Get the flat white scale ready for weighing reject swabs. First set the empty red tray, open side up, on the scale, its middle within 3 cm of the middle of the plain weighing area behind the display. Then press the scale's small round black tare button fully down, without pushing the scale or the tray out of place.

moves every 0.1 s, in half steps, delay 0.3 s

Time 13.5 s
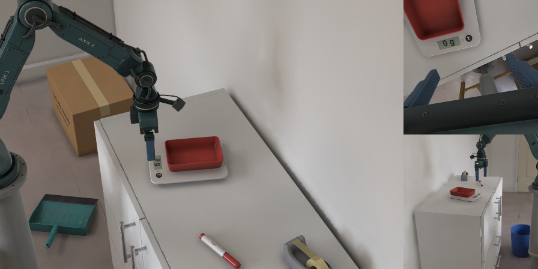C541 R462797586501600500513500401110

hold
hold
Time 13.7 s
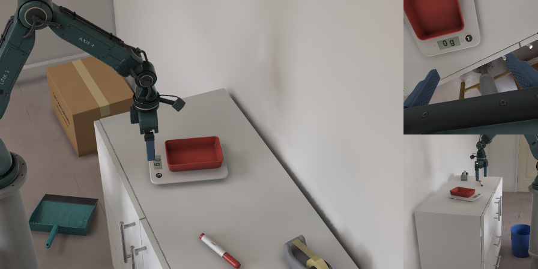C541 R462797586501600500513500401110

hold
hold
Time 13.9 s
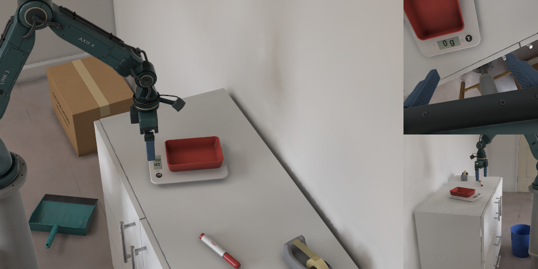C541 R462797586501600500513500401110

done
